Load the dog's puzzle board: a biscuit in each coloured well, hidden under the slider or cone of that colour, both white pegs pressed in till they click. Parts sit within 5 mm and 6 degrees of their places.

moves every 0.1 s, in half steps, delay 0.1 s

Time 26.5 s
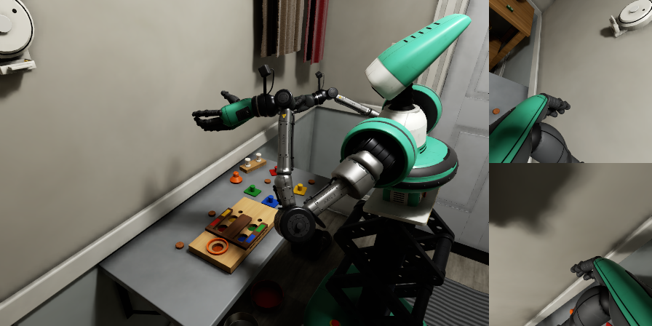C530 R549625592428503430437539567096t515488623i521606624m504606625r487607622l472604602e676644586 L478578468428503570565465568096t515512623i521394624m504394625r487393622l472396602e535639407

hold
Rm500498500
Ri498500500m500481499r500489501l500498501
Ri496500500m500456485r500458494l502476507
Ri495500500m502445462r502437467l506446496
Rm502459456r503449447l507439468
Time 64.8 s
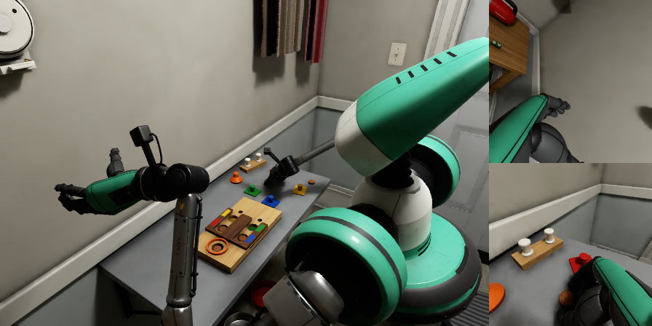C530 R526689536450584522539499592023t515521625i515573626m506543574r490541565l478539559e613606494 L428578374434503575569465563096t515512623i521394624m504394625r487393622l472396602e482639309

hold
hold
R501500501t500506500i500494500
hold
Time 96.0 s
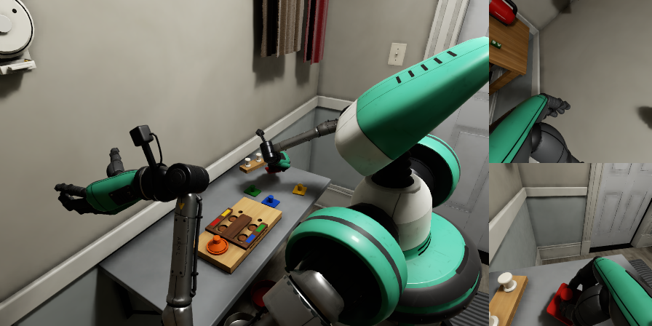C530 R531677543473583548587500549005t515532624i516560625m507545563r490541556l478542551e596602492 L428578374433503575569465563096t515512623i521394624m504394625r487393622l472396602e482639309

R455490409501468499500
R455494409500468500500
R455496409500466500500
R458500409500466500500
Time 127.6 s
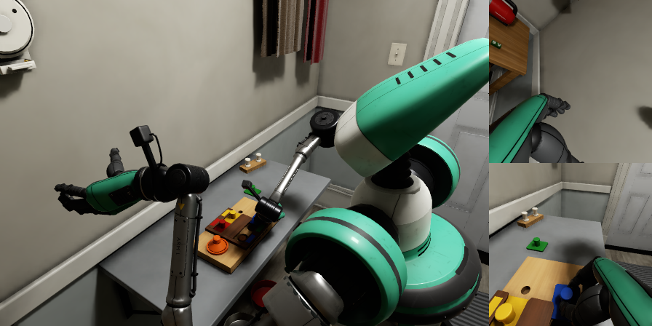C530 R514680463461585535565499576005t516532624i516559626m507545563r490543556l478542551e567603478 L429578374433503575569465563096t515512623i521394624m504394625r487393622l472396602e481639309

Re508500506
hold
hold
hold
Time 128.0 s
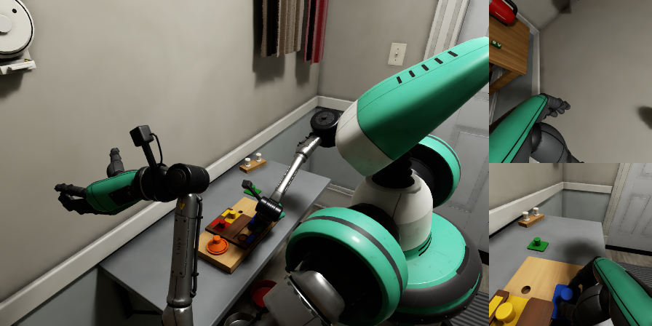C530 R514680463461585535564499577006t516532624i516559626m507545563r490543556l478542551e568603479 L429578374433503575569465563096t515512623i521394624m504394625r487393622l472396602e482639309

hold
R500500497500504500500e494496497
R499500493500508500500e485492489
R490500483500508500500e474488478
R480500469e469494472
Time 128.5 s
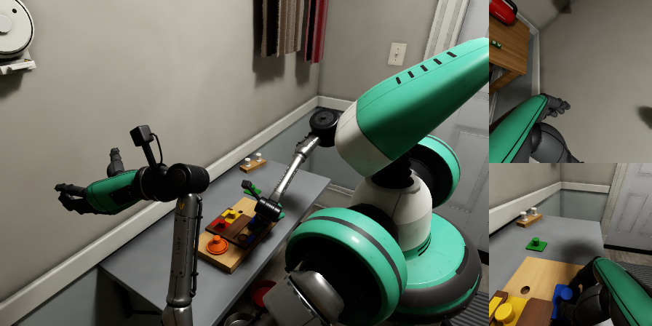C530 R514680462462585536566499575006t516532624i516559626m507545563r490543556l478542551e567602478 L429578374433503575569465563096t515512623i521394624m504394625r487393622l472396602e481639309

R474500459500502500500
R474500456
R471500456
R469500457
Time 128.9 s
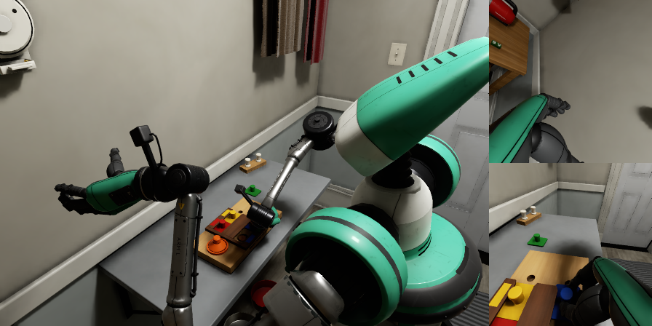C530 R510680455462585537568498573006t516532624i516559626m507545563r490543556l478542551e560602471 L429578374433503575569465563096t515512623i521394624m504394625r487393622l472396602e482639309

R471500456
R472500458
R473500462
R479500468e484518479
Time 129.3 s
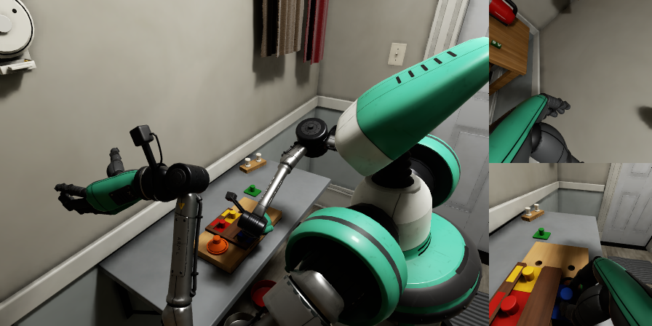C530 R503680446463585537568498573006t516532624i516559626m507545563r490543556l478542551e553605464 L429578374433503575569465563096t515512623i521394624m504394625r487393622l472396602e482639309

R488500481e492518488
hold
hold
hold
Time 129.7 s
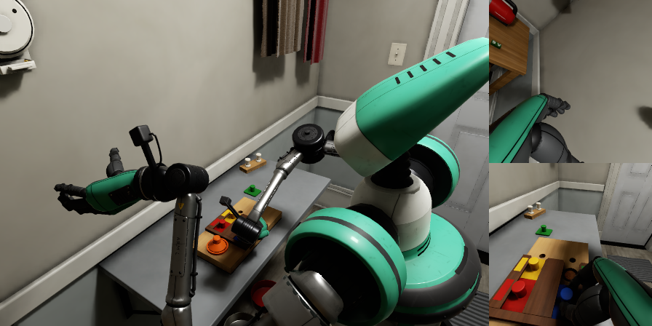C530 R500680441463585537568499573006t516532624i516559626m507545563r490543556l478542551e551607461 L428577374433503575569465563096t515512623i521394624m504394625r487393622l472396602e482639309

Rt501508498i501491497
Rt500503499i500497499
Rt500499500i500501500
Rt500499500i500501500
Rt500498500i500502500
Rt500498500i500502500
Rt500494500i500507500m500500502r500499501l500499501
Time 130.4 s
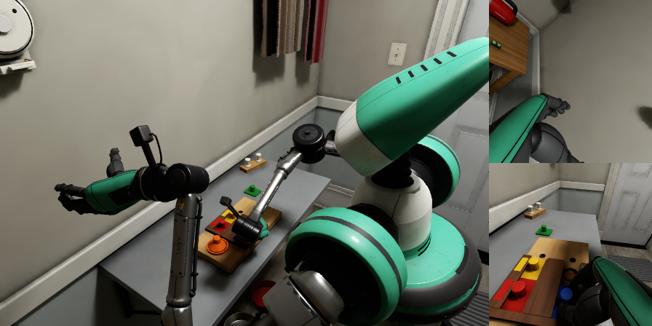C530 R501680441462585537568499573009t516529624i516561626m507545563r490543556l478542551e551607461 L428578374433503575569465563096t515512623i521394624m504394625r487393622l472396602e482639309

Rt500492500i500507500r500499502l500500503
Rt499492500i499505500m500499507r500498506l500499503
Rm500500506r500499504l501497504
R500496500t499495500i499502500m500500506r500498507l501498505
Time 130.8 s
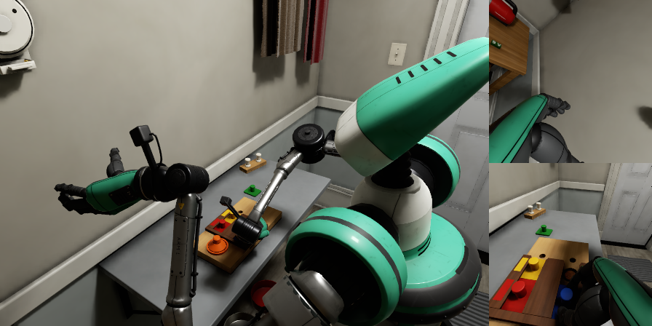C530 R501680441462585537568499573019t516522624i516568626m507545566r490542558l478541553e551607461 L428578374433503575569465563096t515512623i521394624m504394625r487393622l472396602e482639309

R500476500m500500502l500500503e499474499
R501454507500502500500m499500502l500501503e501448501
R507452540500512500500t500502500m499500502l500500502e511432509
R510464577500522500500t500505500r500500501e524450527
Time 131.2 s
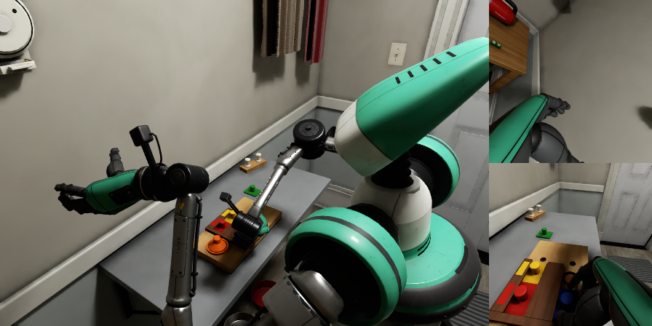C530 R501675442462585537568499573024t515518624i515570626m507544571r490540565l478540558e551602461 L428578374433503575569465563096t515512623i521394624m504394625r487393622l472396602e482639309

R511476601499528501500m500500502
R513488607500530500500
R512492608500532500500
R512496608500532500500m500500501
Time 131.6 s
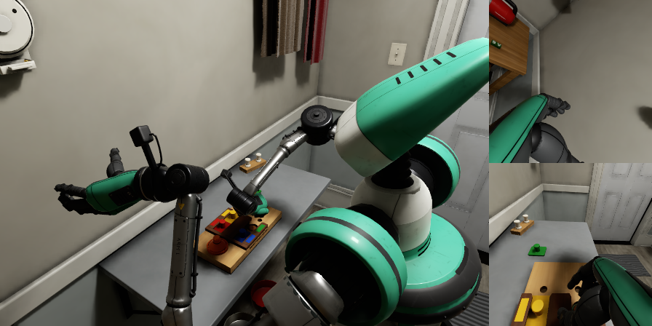C530 R503670461469585543581499559020t515522624i515571626m506544573r490540566l478539559e558595468 L429578374434503575569465563096t515512623i521394624m504394625r487393622l472396602e482639309

R512500608500532500500
R512506608501532501500
R513516607501532501500
R512524605501530501500
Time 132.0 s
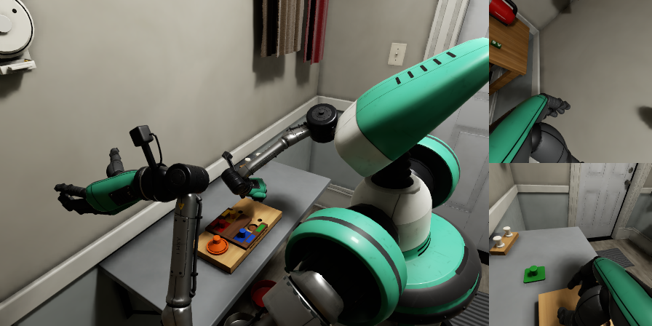C530 R506670485480585549592500538020t515523624i515571626m506544574r490540566l478539559e563597474 L428578374434503575569465563096t515512623i521394624m504394625r487393622l472396602e482639309

R509532600501530501500
R508536590501528501500
R508532568500520500500
R505522544500514500500
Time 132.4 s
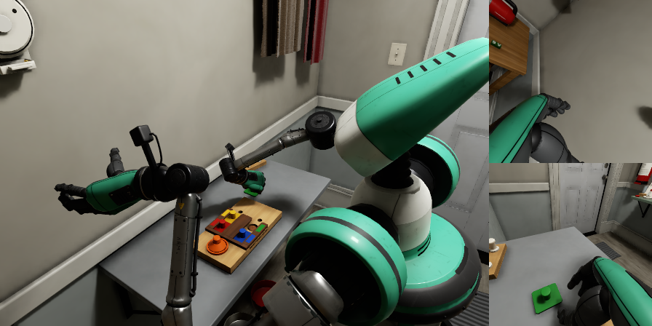C530 R509677506491585552599500516020t515523624i515571626m506544574r490540566l478539559e563604475 L428578374433503575569465563096t515512623i521394624m504394625r487393622l472396602e482639309

R502512520
R500504506
hold
hold
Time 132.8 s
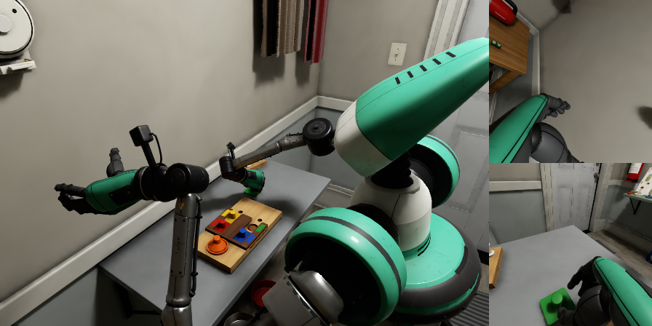C530 R509680512495585553599500510020t515523624i515571626m506544574r490540566l478539559e562608474 L428578374433503575569465563096t515512623i521394624m504394625r487393622l472396602e481639309

R498514513
R496528525
R497534524
R498530515
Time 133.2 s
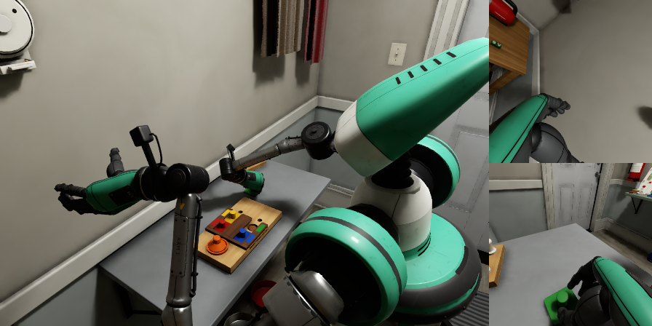C530 R509684516495585553599500510020t515523624i515571626m506544574r490540566l478539559e561611472 L428578374433503575569465563096t515512623i521394624m504394625r487393622l472396602e482639309

R500518506
hold
hold
Rt500502500i500495499
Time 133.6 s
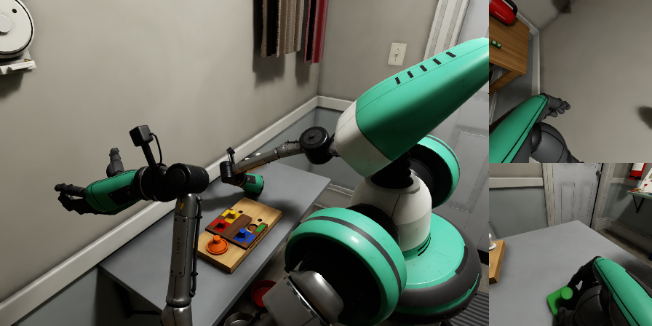C530 R509687517495585553599500510020t515523624i515571626m506544574r490540566l478539559e560614471 L428578374433503575569465563096t515512623i521394624m504394625r487393622l472396602e481639309

Rt500504500i500493499
Rt500504500i500494500
Rt500504500i500496500
Rt500504500i500496500
Rt500504500i501495500
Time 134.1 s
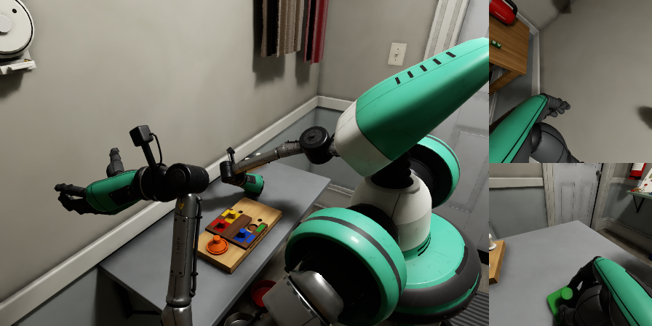C530 R509687517495585553599500510012t515527624i515564626m506544574r490540566l478539559e560614471 L428578374433503575569465563096t515512623i521394624m504394625r487393622l472396602e482639309

Rt500504500i501495500
Rt500504500i501495500
R500500500t500502499i500497499
Rt501506498i501493497m500499498r500501498l501500499
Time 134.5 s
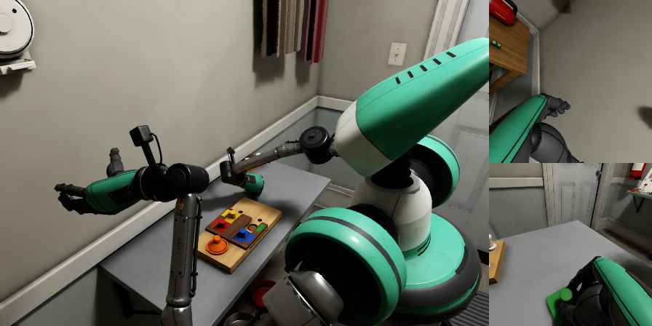C530 R509687517495585553599500510007t515530625i516560626m506544574r490540566l478539559e560614471 L428578374433503575569465563096t515512623i521394624m504394625r487393622l472396602e482639309

Rt501510497i501490496m500500497r500500497l501500497
Rt501511497i502490497
R500496500t501511497m500500497r500500497l501500497
R500486500m500500497r500500497l501500498
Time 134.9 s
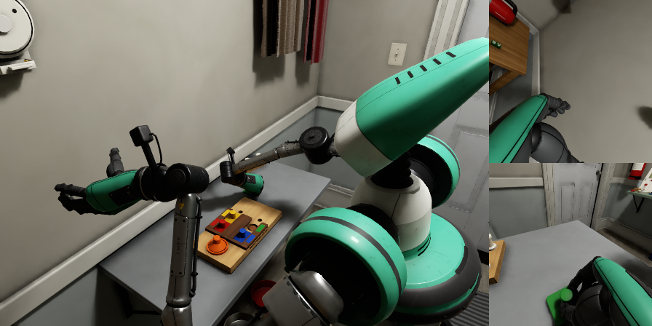C530 R509687517495585553599500510006t515531624i516559625m506544572r491540563l479539557e560614471 L428578374433503575569465563096t515512623i521394624m504394625r487393622l472396602e482639309

R500472500m500500497l500500498
R500464500m500500497r499500497l500500498
R501466499
R501478499i501490496m500500497r500501497l500501498
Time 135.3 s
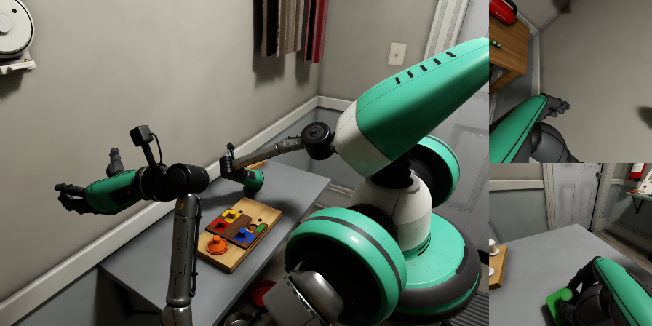C530 R509681517494585553599500511006t515531624i517559625m506544568r490540560l479539554e561611472 L428578374433503575569465563096t515512623i521394624m504394625r487393622l472396602e482639309

hold
R500498500m500500497r500501498l500501498
hold
Ri501490497m500501498r499501499l500501499
R502496493500492500500
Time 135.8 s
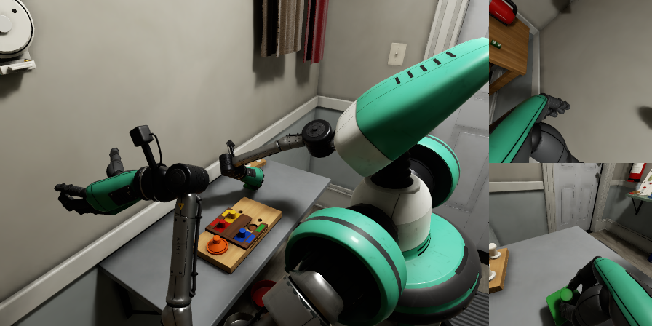C530 R509680517495585553599500510006t515531624i516559625m506544565r490541557l479540552e561609473 L428578374433503575569465563096t515512623i521394624m504394625r487393622l472396602e482639309

R505494485500484500500
R507490478501474501500m500500499r500502499
R510488472500468500500
R511488468500466500500
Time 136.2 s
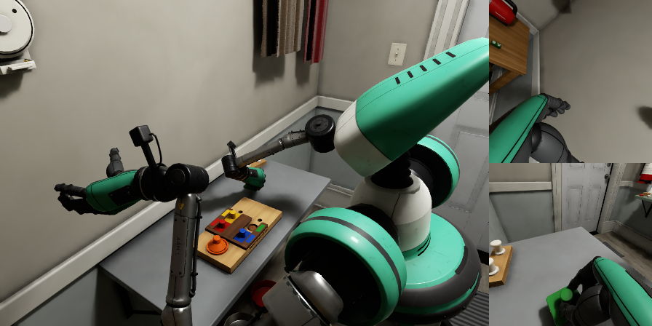C530 R509679514488585552598500521006t515531624i516559625m506545563r490542556l478541551e565605476 L428578374434503575569465563096t515512623i521394624m504394625r487393622l472396602e482639309

R510490467501464499500
R510490467501464499500
R510490467500464500500
R510492467500464500500
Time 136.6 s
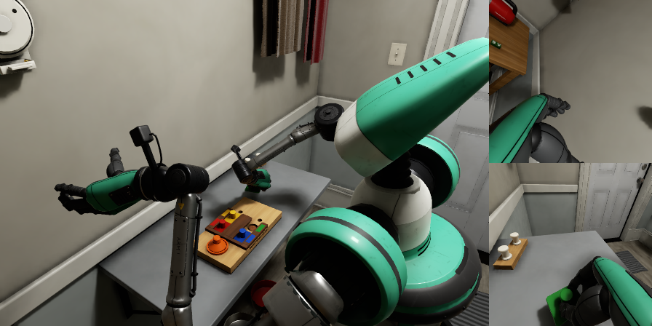C530 R510677508477584549590500543006t515531624i516559625m506545563r490543556l478541551e573598482 L428578374434503575569465563096t515512623i521394624m504394625r487393622l472396602e482639309

R510494467499464499500
R509496468499464499500
R509496468500462500500
R510498467500462500500
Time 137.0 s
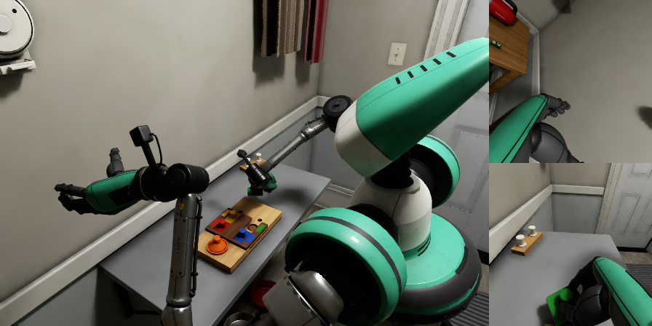C530 R512675500464585539573499568006t515531624i516559625m506545563r490543556l478541551e579593485 L428578374434503575569465563096t515512623i521394624m504394625r487393622l472396602e482639309

R510498467500464500500e536500516
R509498468500464500500e542510519
R509500468500464500500e539506516
R509500468500462500500
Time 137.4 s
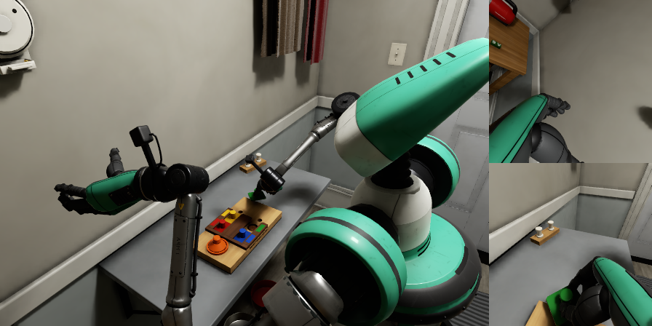C530 R514675493456585530555499584006t515531624i516559625m506545563r490543556l478541551e587592488 L428578374434503575569465563096t515512623i521394624m504394625r487393622l472396602e481639309

R509502465500462500500
R507500466501464501500
R509502468501464501500
R509504468500462500500e538504509
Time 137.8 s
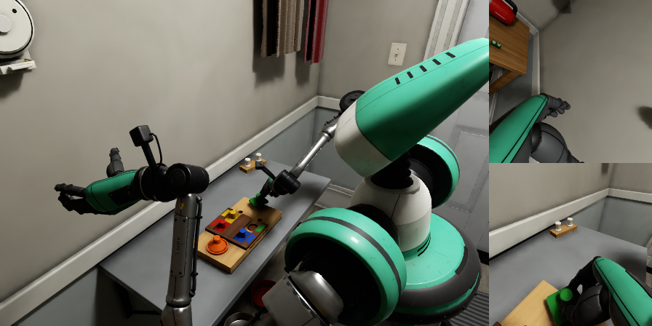C530 R515675485448584515527499596006t515531624i516559625m506545563r490543556l478541551e594591490 L428578374434503575569465563096t515512623i521394624m504394625r487393622l472396602e481639309

R509504468500462500500e550518514
R507506469500464500500e550524514
R506506468500464500500e552526512
R506510468500464500500e549528509
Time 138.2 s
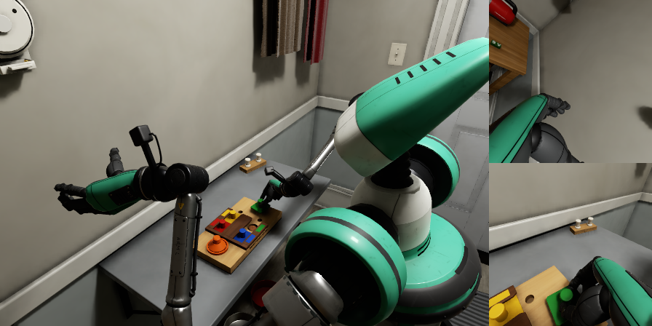C530 R517676477446584501500498600006t515531624i516559625m506545563r490543556l478541551e603594492 L428577374434503575569465563096t515512623i521394624m504394625r487393622l472396602e481639309

R506508473500468500500e546526506
R505514479500476500500e534526504
R503516486499484501500e524524503
R502512493499492501500
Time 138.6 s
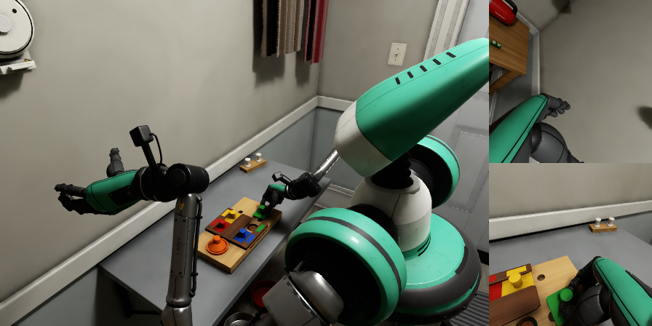C530 R518678471448585489477498597006t515531624i516559625m506545563r490543556l478541551e611600494 L429578374434503575569465563096t515512623i521394624m504394625r487393622l472396602e481639309

hold
hold
R499500499500500500500
R497500497500498500500
R495498494e500510500
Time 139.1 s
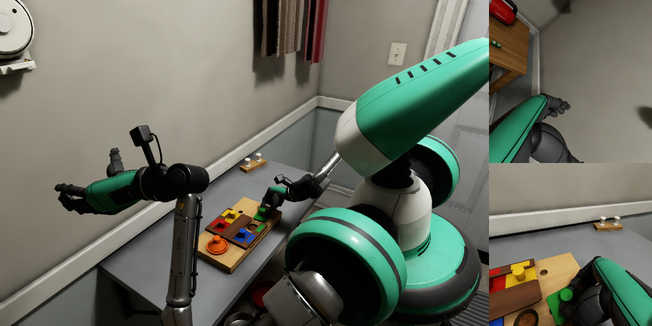C530 R518680470448584487473499596006t515531624i516559625m506545563r490543556l478541551e613601494 L428578374434503575569465563096t515512623i521394624m504394625r487393622l472396602e481639309

R492498491500498500500e497516500
R493500490e496514501
R495500491
R493500490
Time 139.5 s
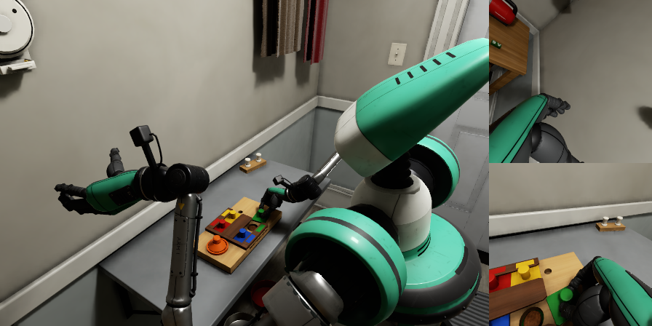C530 R517680468448584486472499596006t515531624i516559625m506545563r490543556l478541551e612603494 L428578374433503575569465563096t515512623i521394624m504394625r487393622l472396602e481639309

R493500490
R493500490
R496500496
R494500500
